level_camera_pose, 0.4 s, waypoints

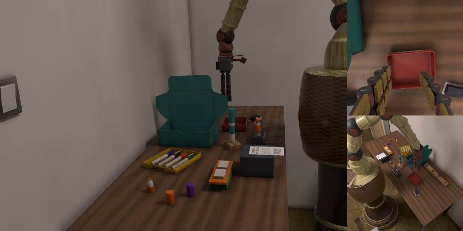R 229 366 1670, 0 100 -1, 28 1 96, 50. Base. Camera 531, -2 26 97, 100 7 0
R557592668500600499528501596050 B500500500

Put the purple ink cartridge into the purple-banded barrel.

R536591697500600500528500596050
